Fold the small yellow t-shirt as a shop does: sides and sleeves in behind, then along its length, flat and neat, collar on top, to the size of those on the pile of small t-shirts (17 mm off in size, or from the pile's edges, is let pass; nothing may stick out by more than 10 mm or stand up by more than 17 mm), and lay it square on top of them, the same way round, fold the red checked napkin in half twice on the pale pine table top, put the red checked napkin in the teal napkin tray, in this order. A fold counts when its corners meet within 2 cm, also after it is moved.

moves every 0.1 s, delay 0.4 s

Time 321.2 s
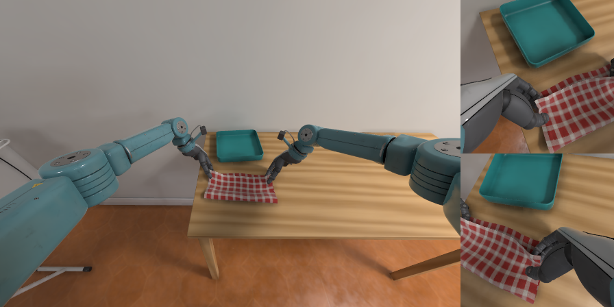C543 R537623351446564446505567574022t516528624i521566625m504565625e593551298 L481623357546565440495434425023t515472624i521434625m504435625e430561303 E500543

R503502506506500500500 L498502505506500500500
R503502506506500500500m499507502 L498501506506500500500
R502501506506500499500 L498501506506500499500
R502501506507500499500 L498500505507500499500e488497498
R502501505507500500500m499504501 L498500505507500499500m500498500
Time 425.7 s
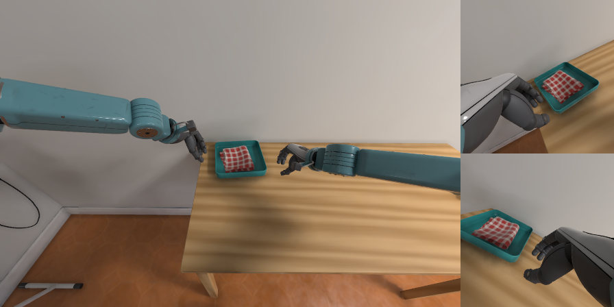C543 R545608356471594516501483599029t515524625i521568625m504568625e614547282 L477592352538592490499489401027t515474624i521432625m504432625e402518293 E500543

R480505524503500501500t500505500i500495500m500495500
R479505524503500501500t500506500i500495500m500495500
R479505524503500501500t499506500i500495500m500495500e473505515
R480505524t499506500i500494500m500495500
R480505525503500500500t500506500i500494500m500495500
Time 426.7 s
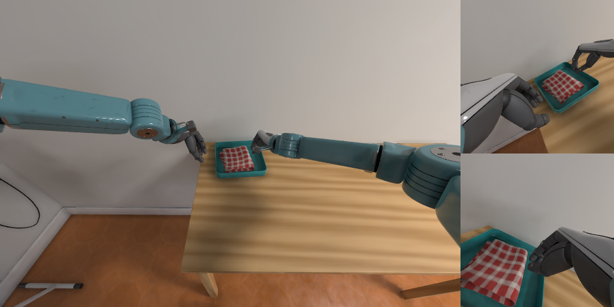C543 R522613384467591527501472596000t515540625i521552626m504552626e588555299 L477592352538592490499489401027t515474624i521432625m504432625e402518293 E500543

R496507506t501503499
R500507501t501502499i500498499
R500506500
R500507500
R500507500t501504499i500497499
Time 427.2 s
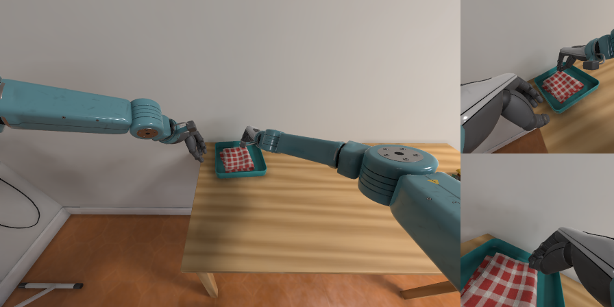C543 R515615393466590529501469595000t514542624i521551626m504550625e575559302 L477592352538592490499489401027t515474624i521432625m504432625e403518293 E500543

R500507501
R500506501
R500506501
R500506500t501507498i499494498m501498499
R500504500t502514495i498490496m501496498
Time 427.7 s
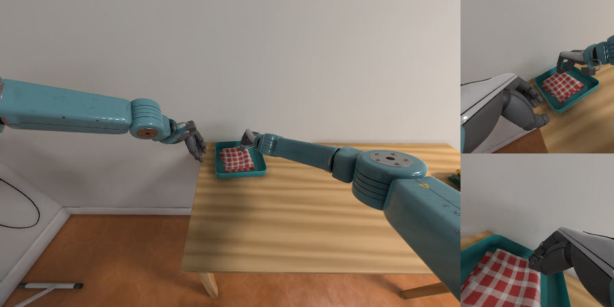C543 R515619393466589530501469595000t515542624i522551626m504550625e573561301 L477592352538592490499489401027t515474624i521432625m504432625e402518293 E500543

R500502500t502519492i498486494m501494497
hold
hold
Rt503517493
hold
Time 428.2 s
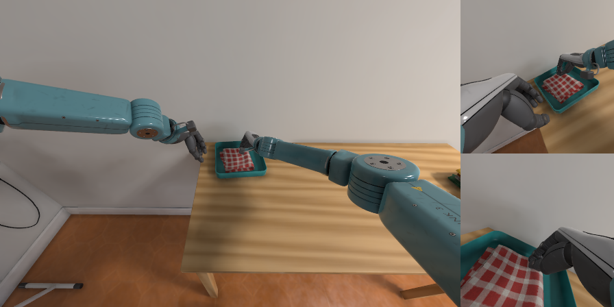C543 R515622394466589530501469595000t514544624i521551626m505549625e572563301 L477592352538592490499489401027t515474624i521432625m504432625e402518293 E500543

hold
R500499500
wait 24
R498500499
R497500499
R497501499
R498501500
R498500499
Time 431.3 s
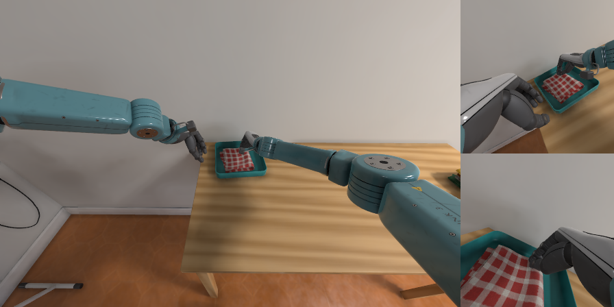C543 R515621394466589530502469595000t514544624i521551626m505549625e572563301 L477592352538592490499489401027t515474624i521432625m504432625e402518293 E500543

R497500499
hold
R497500500
R497500499
R497500499
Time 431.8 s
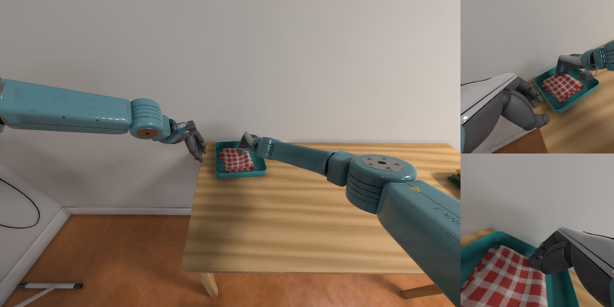C543 R513622393466589530502469595000t514544624i521551626m505549625e571563301 L477592352538592490499489401027t515474624i521432625m504432625e402518293 E500543

R498500499499499500500
R497500499e498495502
R497500500e498497502
R497500500e499499501
hold
